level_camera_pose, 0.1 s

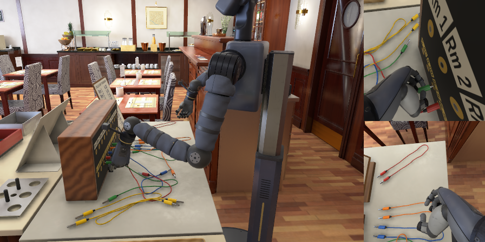R -27 493 1597, -60 65 -46, 18 67 72, 11, tips 17 28 106, 17 66 108, 7 43 74, -10 40 66, -21 39 59. L -313 558 1092, -54 64 54, -5 -67 74, 1, tips 13 -35 105, 18 -57 108, 6 -45 63, -10 -43 56, -22 -42 51. Camera 635, 0 31 95, 100 -1 0
R493623649440565454518567572011t500500500i500500500m500500500r500500500l500500500 L422640523446564554495433574001t500500500i500500500m500500500r500500500l500500500

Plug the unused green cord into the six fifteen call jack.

R492624649440565454518567572012l500500499 L418639524446564555495433574000t507483492i503517488m500501500
